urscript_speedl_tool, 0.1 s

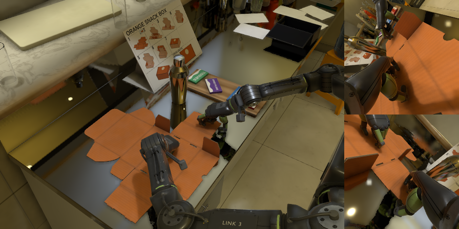R 148 907 912, -11 99 2, -96 -11 26, 30, tips 16 16 107, 16 78 107, 6 44 74, -10 41 66, -22 39 60. L -30 911 761, -20 97 15, -55 1 -83, 29, tips 15 -16 107, 16 -78 107, 6 -44 75, -10 -41 66, -22 -39 59. Base. Camera 911, -1 67 74, 100 1 0

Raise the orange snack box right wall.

speedl(in_tool([0.002, -0.004, 0.008, 0.00, 0.00, 0.00]), a=5) # right
rq_move(177) # right
set_thumb([0.000, 0.000, 0.000]) # right
set_index([0.000, 0.000, 0.000]) # right
set_middle([0.000, 0.000, 0.000]) # right
set_ring([0.000, 0.000, 0.000]) # right
set_little([0.000, 0.000, 0.000]) # right
speedl(in_tool([0.000, 0.000, 0.000, 0.00, 0.00, 0.00]), a=5) # left
rq_move(169) # left
set_thumb([0.000, 0.000, 0.000]) # left
set_index([0.000, 0.000, 0.000]) # left
set_middle([0.000, 0.000, 0.000]) # left
set_ring([0.000, 0.000, 0.000]) # left
set_little([0.000, 0.000, 0.000]) # left
set_base([0.000, 0.000, 0.00])
